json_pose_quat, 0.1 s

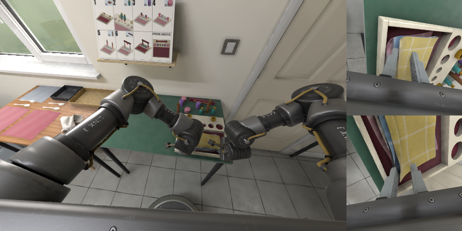R 435 -247 829, 46 -5 -89, 88 -9 46, 24. L 453 -46 828, 46 -5 -89, 88 -10 46, 24. Base. Head 3 49. Camera 128 4 1446, 66 3 -75, 5 -100 0
{"right": {"position": [0.435, -0.247, 0.829], "rotation": [0.175, 0.722, 0.650, 0.160], "gripper": 0.024}, "left": {"position": [0.453, -0.046, 0.828], "rotation": [0.179, 0.723, 0.648, 0.159], "gripper": 0.024}, "base": [0.000, 0.000, 0.000], "head": [0.050, 0.849]}

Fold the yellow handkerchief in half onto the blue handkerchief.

{"right": {"position": [0.434, -0.248, 0.832], "rotation": [0.175, 0.721, 0.651, 0.159]}, "left": {"position": [0.452, -0.046, 0.831]}}
